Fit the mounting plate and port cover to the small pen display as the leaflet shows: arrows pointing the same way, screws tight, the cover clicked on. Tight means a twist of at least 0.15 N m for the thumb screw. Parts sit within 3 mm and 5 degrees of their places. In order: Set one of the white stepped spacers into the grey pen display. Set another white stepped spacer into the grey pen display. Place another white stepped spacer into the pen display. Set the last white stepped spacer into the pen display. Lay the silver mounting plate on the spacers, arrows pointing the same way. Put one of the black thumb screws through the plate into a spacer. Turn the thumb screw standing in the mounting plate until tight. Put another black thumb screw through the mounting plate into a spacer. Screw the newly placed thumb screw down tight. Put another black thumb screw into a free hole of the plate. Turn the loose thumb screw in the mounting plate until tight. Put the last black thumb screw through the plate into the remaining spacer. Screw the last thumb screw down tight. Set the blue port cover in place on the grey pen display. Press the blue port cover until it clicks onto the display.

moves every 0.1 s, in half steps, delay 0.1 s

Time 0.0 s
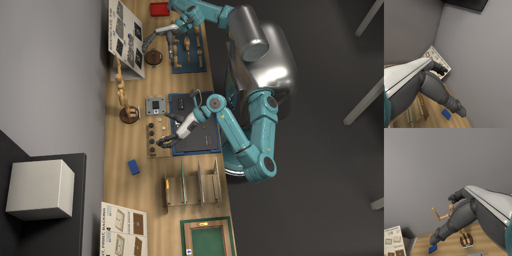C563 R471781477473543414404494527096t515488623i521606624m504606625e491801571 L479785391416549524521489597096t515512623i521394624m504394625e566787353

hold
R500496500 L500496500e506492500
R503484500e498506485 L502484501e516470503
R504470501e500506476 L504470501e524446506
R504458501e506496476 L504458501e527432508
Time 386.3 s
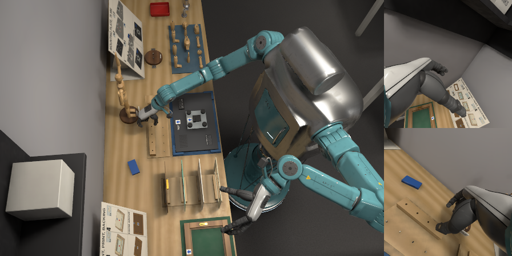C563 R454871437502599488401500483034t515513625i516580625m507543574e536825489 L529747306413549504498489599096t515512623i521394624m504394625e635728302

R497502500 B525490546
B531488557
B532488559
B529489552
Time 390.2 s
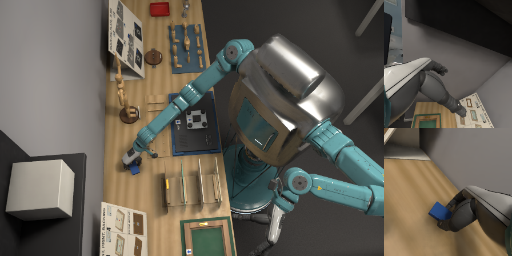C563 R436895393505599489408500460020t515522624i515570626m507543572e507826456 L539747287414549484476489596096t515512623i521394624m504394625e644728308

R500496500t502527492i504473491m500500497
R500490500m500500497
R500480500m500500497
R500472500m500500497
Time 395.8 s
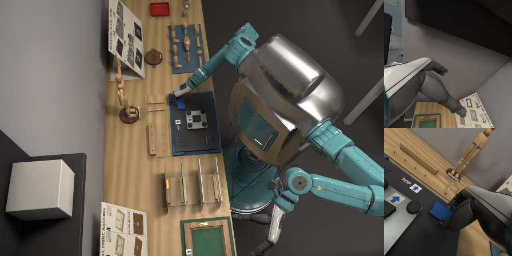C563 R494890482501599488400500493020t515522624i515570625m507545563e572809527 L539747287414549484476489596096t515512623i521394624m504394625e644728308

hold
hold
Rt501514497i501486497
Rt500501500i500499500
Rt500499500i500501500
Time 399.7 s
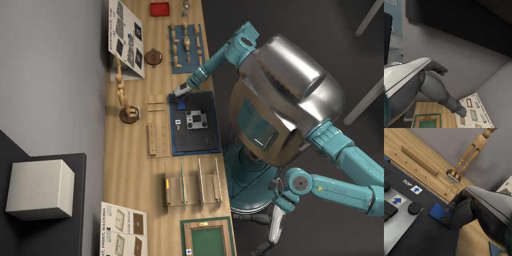C563 R495888481501599488400500493005t514530625i517557624m507543574e571808527 L540747287414549484476489596096t515512623i521394624m504394625e644728308

Rt502500500i497511503
R497504500i498510502
Rt502501499
hold
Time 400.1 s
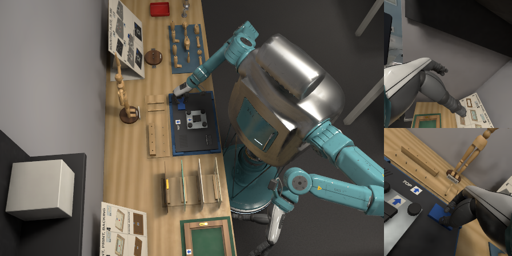C563 R495888481501599487400500493007t515530625i515561625m507543575e572808527 L539747287414549484476489596096t515512623i521394624m504394625e644728308

Rt500501499
R497498500t500495499i498514501
R499488502t499489499i498522500
R499466502t499485500i499522499
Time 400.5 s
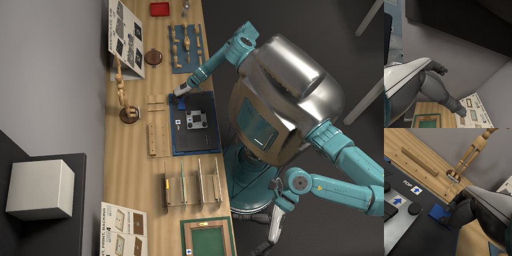C563 R495887481501599488400500493014t516528624i514570626m507543575e572807528 L539747287414549484476489596096t515512623i521394624m504394625e644728308

R500442500t500490500i501506499
R500424500i501496500
R498414499t500499500i501493500e506460521
R498410499e519472509
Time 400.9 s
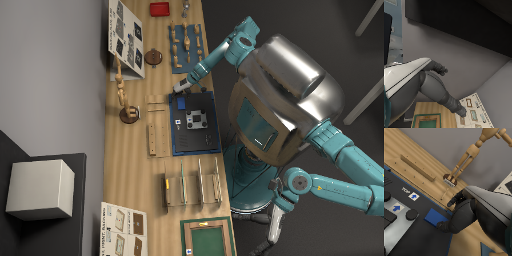C563 R495874481501599488400500493030t515516624i515580625m507543575e572800532 L539747287414549484476489596096t515512623i521394624m504394625e644728308

R500412500e528486498
R502428501e525496493
R500452500e519506490
R500474500e511508491
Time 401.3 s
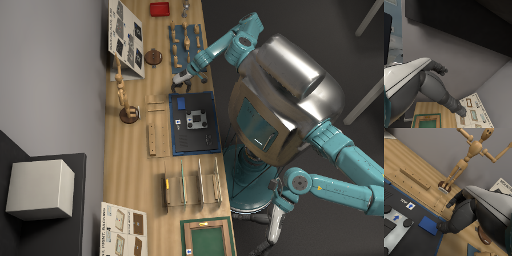C563 R495858481501599488400500493029t515516624i515578625m507543575e577798531 L539747287414549484476489596096t515512623i521394624m504394625e644728308

hold
hold
hold
hold
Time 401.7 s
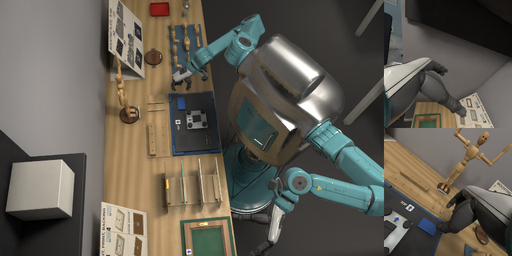C563 R495856481501599488400500493029t515516624i515578625m507543575e578799530 L539747287414549484476489596096t515512623i521394624m504394625e644728308

hold
hold
hold
hold
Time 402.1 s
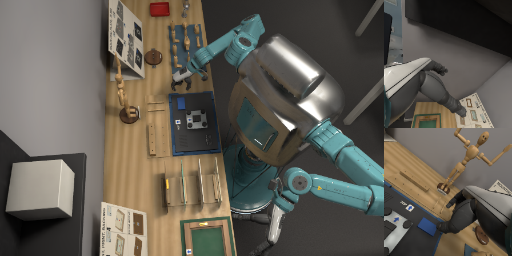C563 R495856481501599488400500493029t515516624i515578625m507543575e578799531 L539747287414549484476489596096t515512623i521394624m504394625e644728308

hold
hold
hold
hold
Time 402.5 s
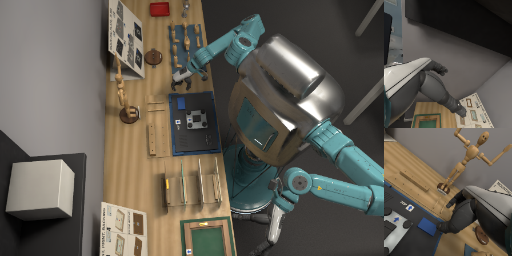C563 R495856481501599488400500493029t515516624i515578625m507543575e578799531 L539747287414549484476489596096t515512623i521394624m504394625e644728308

done
